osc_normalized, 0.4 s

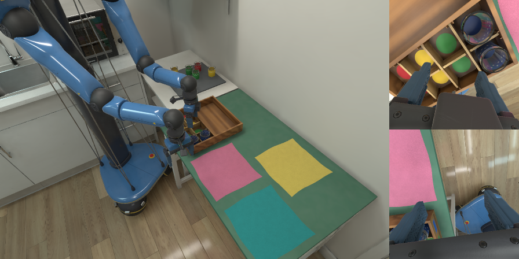R 636 -151 162, 0 0 -100, -50 -87 0, 94. L 546 105 127, 1 -1 -100, 24 -97 1, 76. Base. Camera 1019 -601 920, -39 58 -71, 87 49 -7

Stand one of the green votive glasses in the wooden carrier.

[0.000, 0.000, 0.000, 0.000, 0.000, 0.000, -1.00, -0.257, 0.479, 0.002, 0.000, 0.000, 0.000, -0.61, 0.000, 0.000, 0.000]
